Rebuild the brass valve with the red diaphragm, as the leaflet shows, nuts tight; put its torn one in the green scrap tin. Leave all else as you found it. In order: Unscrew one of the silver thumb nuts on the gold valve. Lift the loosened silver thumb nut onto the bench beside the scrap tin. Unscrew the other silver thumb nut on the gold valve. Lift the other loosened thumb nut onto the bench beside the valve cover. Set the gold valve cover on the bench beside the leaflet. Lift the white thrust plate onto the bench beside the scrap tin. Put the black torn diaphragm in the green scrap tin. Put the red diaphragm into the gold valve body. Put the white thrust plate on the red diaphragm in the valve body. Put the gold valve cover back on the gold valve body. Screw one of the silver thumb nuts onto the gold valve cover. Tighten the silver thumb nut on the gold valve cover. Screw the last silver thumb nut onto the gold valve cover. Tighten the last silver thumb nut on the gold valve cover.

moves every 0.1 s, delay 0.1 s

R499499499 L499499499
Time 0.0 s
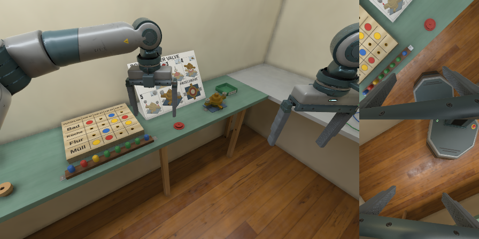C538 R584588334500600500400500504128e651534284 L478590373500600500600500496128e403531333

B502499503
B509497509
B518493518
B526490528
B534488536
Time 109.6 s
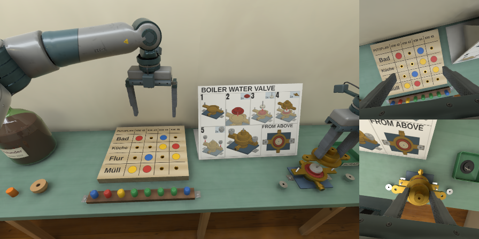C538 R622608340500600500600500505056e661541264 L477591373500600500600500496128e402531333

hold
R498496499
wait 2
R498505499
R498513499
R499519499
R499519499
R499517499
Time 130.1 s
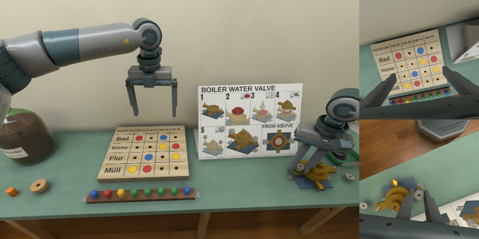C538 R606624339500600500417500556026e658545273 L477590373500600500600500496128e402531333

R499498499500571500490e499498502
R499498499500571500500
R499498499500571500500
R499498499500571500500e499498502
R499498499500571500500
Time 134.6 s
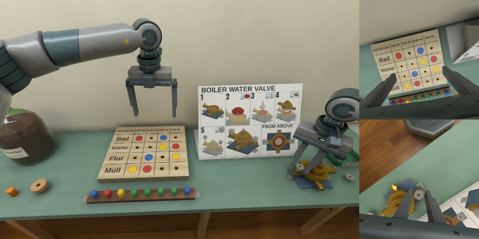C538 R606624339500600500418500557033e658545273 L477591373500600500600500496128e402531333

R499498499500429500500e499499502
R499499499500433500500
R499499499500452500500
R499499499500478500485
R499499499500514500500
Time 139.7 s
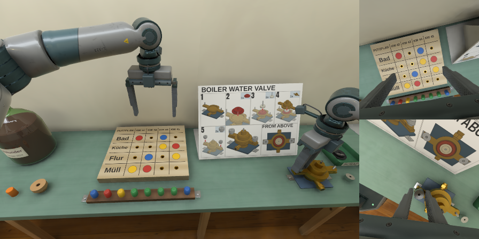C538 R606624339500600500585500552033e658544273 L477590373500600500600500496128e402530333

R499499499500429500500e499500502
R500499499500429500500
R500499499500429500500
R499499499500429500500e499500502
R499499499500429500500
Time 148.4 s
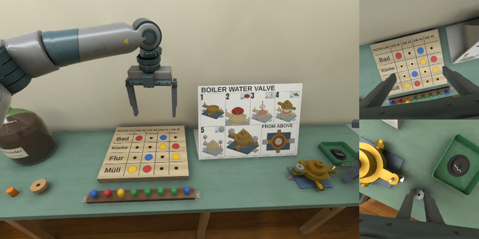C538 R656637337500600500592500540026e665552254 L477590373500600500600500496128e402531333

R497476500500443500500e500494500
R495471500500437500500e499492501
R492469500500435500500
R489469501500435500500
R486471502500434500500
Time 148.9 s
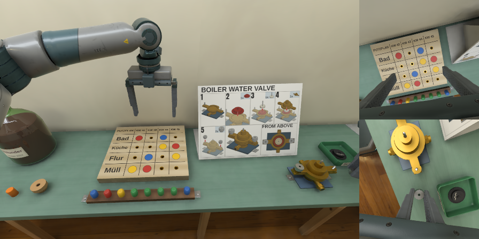C538 R654627337500600500531500595026e665550253 L477590373500600500600500496128e402531333

R482473503500434500500
R479477503500434500500e497492511
R475481503500434499500e497491511
R473487504500434499500
R472492504499435500500
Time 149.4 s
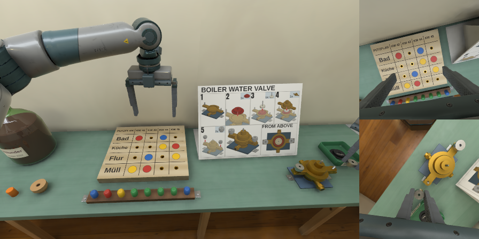C538 R646618339500600500439500579026e664547255 L477590373500600500600500496128e402531333

R477499503499435500500
R482504502499438500500
R489505501500456500500
hold
R498499499501492500500
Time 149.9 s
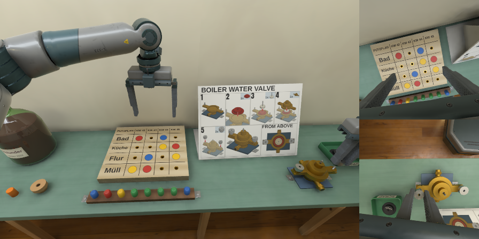C538 R639618340500600500400500508026e663547259 L477591373500600500600500496128e402531333

hold
hold
R499498499500500500500
R499500499
R499504499
R499507499
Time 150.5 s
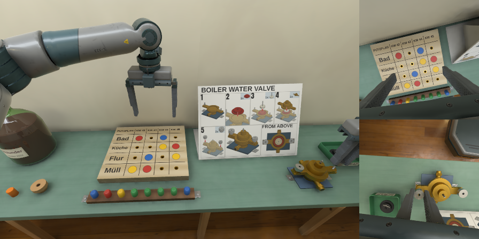C538 R638618340500600500400500504026e663547259 L477591373500600500600500496128e402531333

R499508499
R499507500
R499507499
R499507499
R499507499
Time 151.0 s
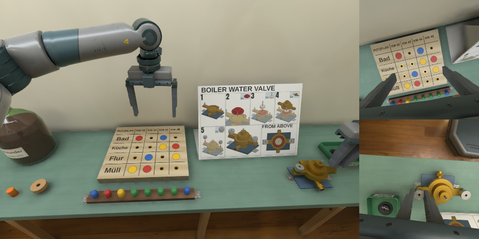C538 R638622340500600500400500504026e663548259 L477591373500600500600500496128e402531333

R500505500500512500500e499499503
R499502500500534500500e499497503
R499500500500555500500
R499500500500566500500
R499500500501570500500
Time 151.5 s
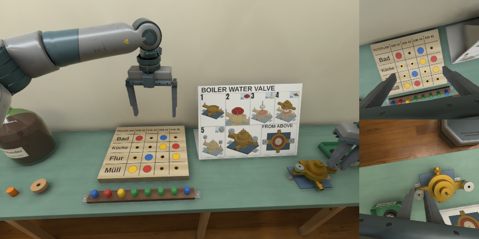C538 R639624340500600500406500535026e663548259 L477590373500600500600500496128e402531333

R499500500501571500500e499497502
R499500500501572500500
R499500500500572500500
R499500500500572500500
R499500500500572500500
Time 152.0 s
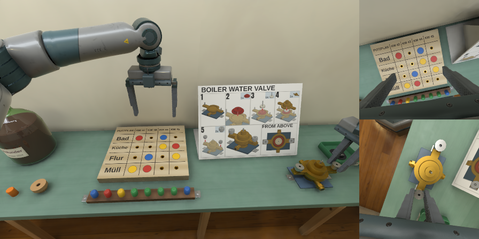C538 R639624340500600500482500598026e663547259 L477590373500600500600500496128e402531333

R499500500500572500500
R499500500500572500500e499498503
R499500500500571499500
R499500500500571499500
R499500500500572500500
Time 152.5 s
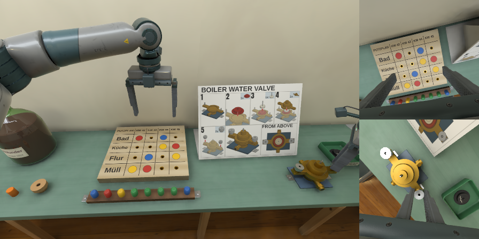C538 R639624340500600500576500565026e663548259 L477590373500600500600500496128e402531333

R499500500501572500500e499500503
R499500500501572499500
R499500500500572499500
R499500500500572500500e499499503
R499500500500571500500
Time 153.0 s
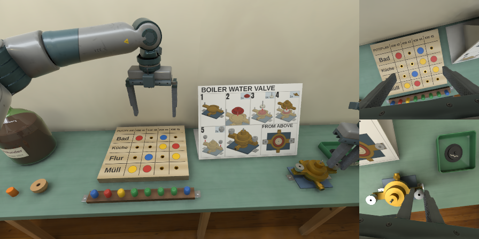C538 R639624340500600500594500467026e663548259 L477590373500600500600500496128e402531333

R499500500500571499500
R499500500500572499500
R499500500500572499500e499498503
R499500500500572500500
R499500500500571500500
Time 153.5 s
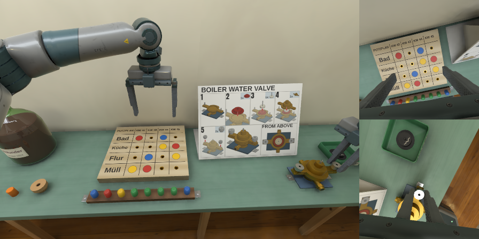C538 R639624340500600500518500402026e663548259 L477590373500600500600500496128e402531333

R499500500500572500500
R499500500500559500500e499498503
R499500500500537500500
hold
hold
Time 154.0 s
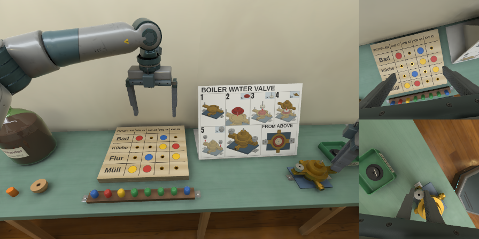C538 R639624340500600500434500425026e663547259 L477590373500600500600500496128e402531333

hold
hold
R499500500500477500510
R499500500500454500507
R499499500500437500500
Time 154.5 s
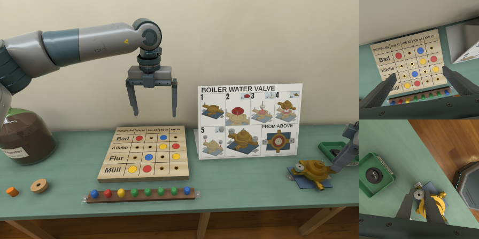C538 R639624340500600500435500424036e663547259 L477591373500600500600500496128e402531333

R499498499500431499500e499499503
R499498499500430499500
R499498499500429500500
R499499499500429500500
R499499499500429500500e499499503
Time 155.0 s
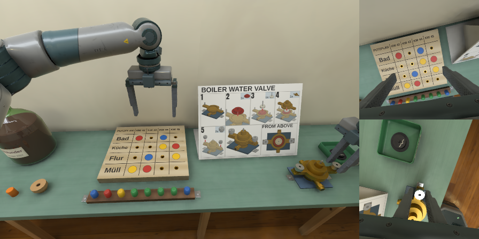C538 R638624341500600500527500404033e663547259 L477590373500600500600500496128e402531333

R500499499500429500500
R499498499500429500500
R499498499500429500500
R499499499500429500500e499499503
R499499499500429500500
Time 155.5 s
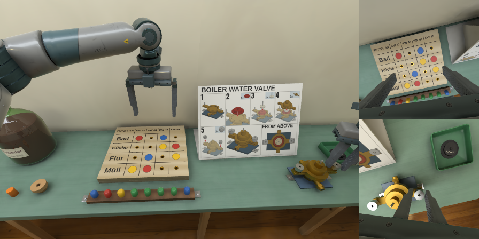C538 R638624340500600500597500475033e663548259 L477590373500600500600500496128e402531333

R499498499500429500500
R499498499500429500500
R499499499500429500500e499499503
R499499499500429500500
R499499499500429500500
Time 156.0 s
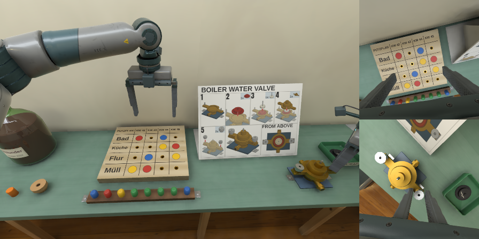C538 R639624340500600500570500571033e663548259 L477590373500600500600500496128e402531333

R499498499500429500500
R500499499500429500500
R499499499500429500500e499499503
R499499499499429500500
R499498499500429500500
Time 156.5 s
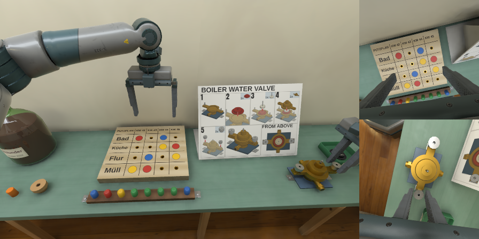C538 R639624340500600500473500596033e663548259 L477591373500600500600500496128e402531333

R499498499500429500500
R500499499500429500500e499497502
R499499499500433499500
R499498500500453499500
R499498499500479499485
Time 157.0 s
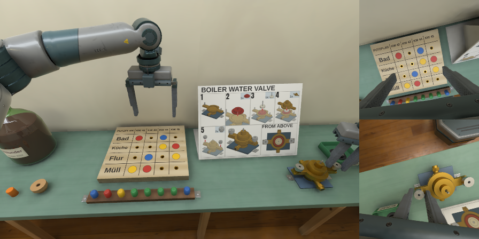C538 R639624340500600500403500526033e663548259 L477590373500600500600500496128e402531333

R499499499500514500500
R499499499500543500500
R499499499500561500500
R499499499500569500500
R499499499500571500500e499498503
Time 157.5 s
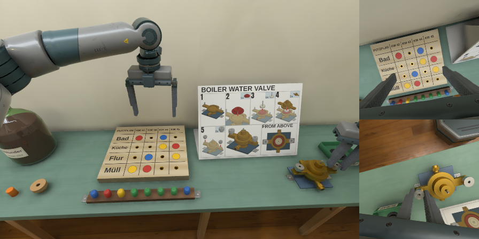C538 R639624340500600500410500544026e663548259 L477590373500600500600500496128e402531333

R499499499500571500500
R499499499500571500500
R499499499500571500500
R498499500500571500500e499498503
R498499500500571500500
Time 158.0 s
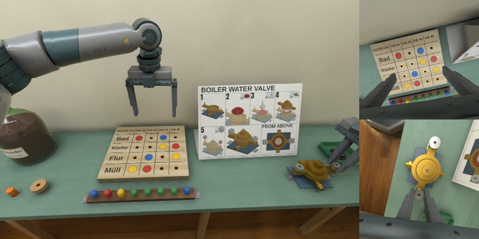C538 R639624340500600500493500600026e663548259 L477590373500600500600500496128e402531333

R498498500500571500500
R499498500500571500500
R499498500500571500500
R499498500500571500500e499499503
R499498501501571499500
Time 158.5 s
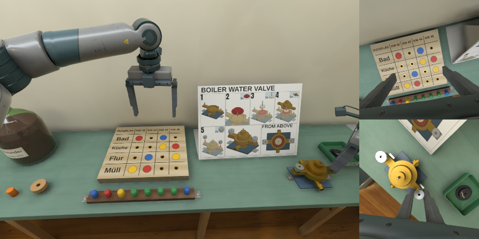C538 R639624340500600500583500556026e663548259 L477591373500600500600500496128e402531333

R499498501501571499500
R499498501501571499500e499498503
R499498501501571499500
R499498501500571499500
R500498501500571499500e499498503
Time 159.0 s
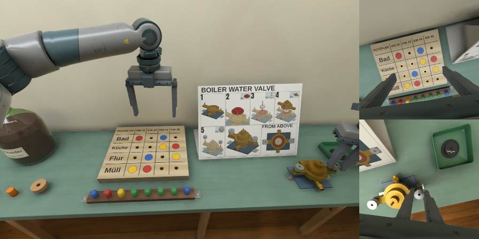C538 R638624340500600500590500457026e663548259 L477590373500600500600500496128e402531333

R500498501500571499500
R500498500500571499500
R500498500500571499500e499498503
R500498500500571499500
R500498500500571499500
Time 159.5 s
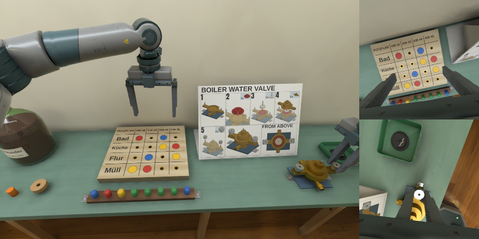C538 R638624340500600500508500400026e663548259 L477591373500600500600500496128e402531333

R500498500500567499500
R500498500500548500500
R500498500500522500510
R500498499500486500507e499495502
R500498499500457499500
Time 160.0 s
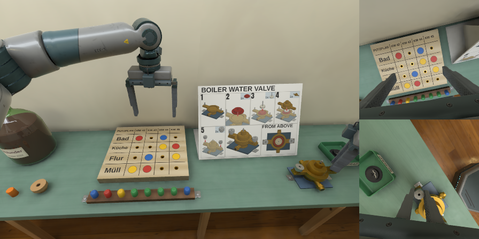C538 R638624340500600500433500426031e663548259 L477591373500600500600500496128e402531333

R499498499500439500500
R499499499500431500500
R499499499500429500500
R499499499500429500500
R499498499500429500500e499499503
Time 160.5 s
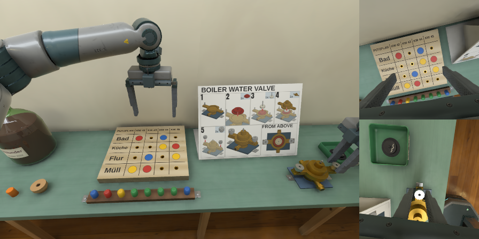C538 R639624340500600500507500400033e663548259 L477590373500600500600500496128e402531333

R499498499500429500500
R499498499500429500500
R499499499500429500500
R499499499500429500500e499500503
R499499499500429500500
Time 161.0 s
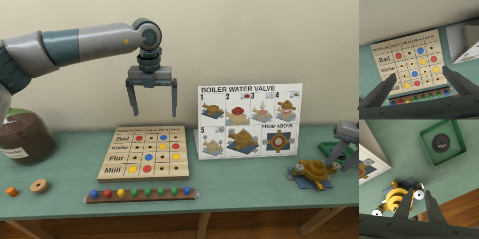C538 R639624340500600500590500456033e663548259 L477591373500600500600500496128e402531333

R499498499500429500500
R499498499500429500500e499499503
R499499499500429501500
R499499500500429501500
R499499499500430500500
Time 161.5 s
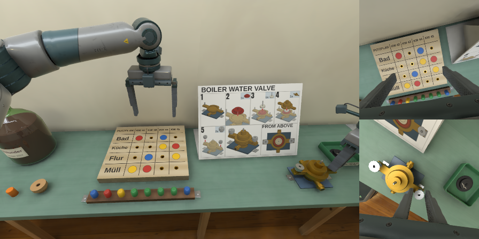C538 R638624340500600500583500556033e663548259 L477590373500600500600500496128e402531333

R500499499500430500500e499498503
R499498499500429500500
R499498499500429500500
R499499499500429500500
R499499499500429500500
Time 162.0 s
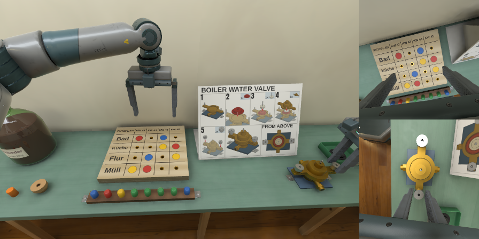C538 R638624340500600500494500600033e663548259 L477591373500600500600500496128e402531333

R499499499500429500500e499497502
R499498499500433500500
R499498499500452500500
hold
hold
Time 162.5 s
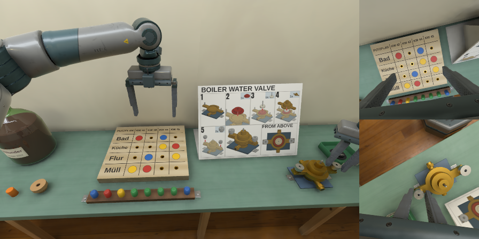C538 R638624340500600500414500551033e663548259 L477590373500600500600500496128e402531333

hold
hold
hold
R499498499500523499485
R499498499500546499500
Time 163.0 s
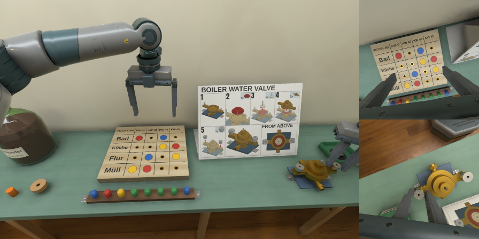C538 R638624340500600500411500546030e663548259 L477590373500600500600500496128e402531333

R499499500500563500500
R499499500500569500500
R499498500500571500500e499498503
R499498500501571500490
R499498500501571499500
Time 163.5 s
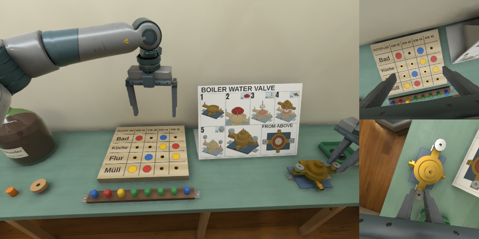C538 R639624340500600500483500598025e663548259 L477590373500600500600500496128e402531333

R499498500500571499500
R499498500500571500500e499498503
R499498500501571500500
R499498500501571500500
R499498500501571500500
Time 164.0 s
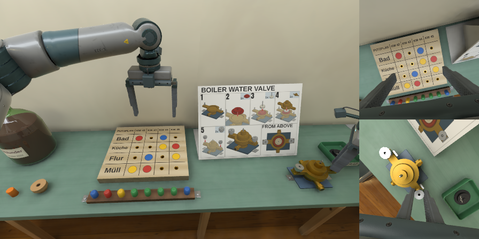C538 R639624340500600500576500565025e663548259 L477591373500600500600500496128e402531333

R499498500501571500500e499497502
R499498500501571500500
R499498500500571499500
R499498500500571499500
R499498500500571499500
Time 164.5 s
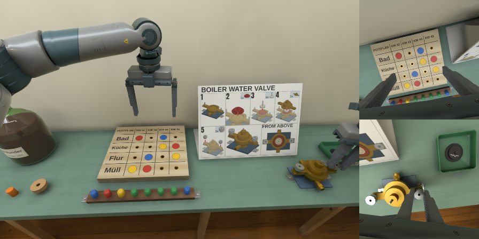C538 R638624340500600500594500466025e663547259 L477590373500600500600500496128e402531333

R499498500501571499500e499498503
R499498500501571499500
R500498500500571499500
R500498500500571500500
R500498500500571500500
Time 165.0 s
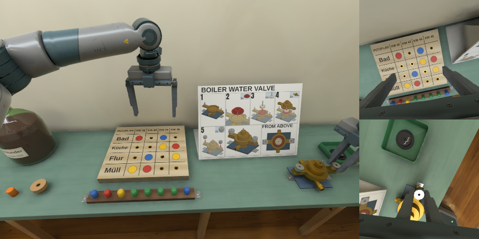C538 R638624340500600500518500402025e663547259 L477590373500600500600500496128e402531333

R500498500500571500500e499498503
R500498500500567500500
R499498500500548500500
R499498500500522500510
R499498500500486500508
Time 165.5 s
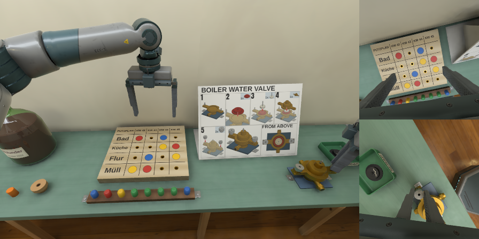C538 R638625340500600500434500425025e663548259 L477591373500600500600500496128e402531333

R499498499500457500500
R499499499500439499500e499499503
R500498499500432499500
R500498499500430500500
R499498499500429500500
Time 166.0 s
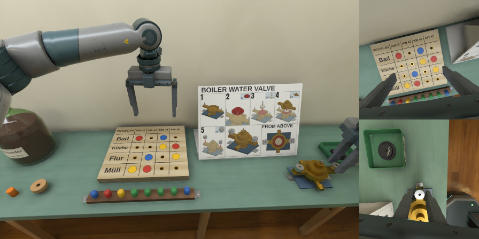C538 R639624341500600500496500400033e663547259 L477591373500600500600500496128e402531333

R499499499500429500500e499499503
R499499499500429500500
R499499499500429500500
R499499499500429500500
R499499499500429500500e499499503
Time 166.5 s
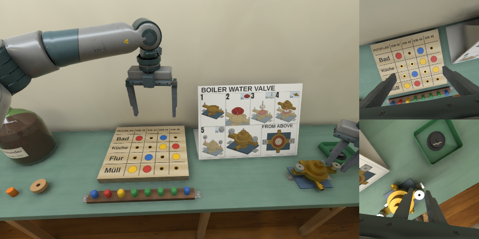C538 R639624340500600500584500446033e663548259 L477591373500600500600500496128e402531333

R499498499500429500500
R499498499500429500500
R499498499500429500500
R499499499500429500500e499500503
R499499499500429500500
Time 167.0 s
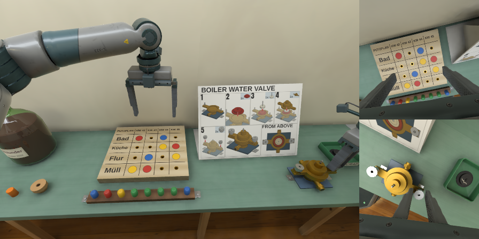C538 R639624340500600500589500546033e663548259 L477591373500600500600500496128e402531333

R499499499500429500500
R499498499500429500500e499499503
R499498499500429500500
R499498499500429500500
R499499499500429500500
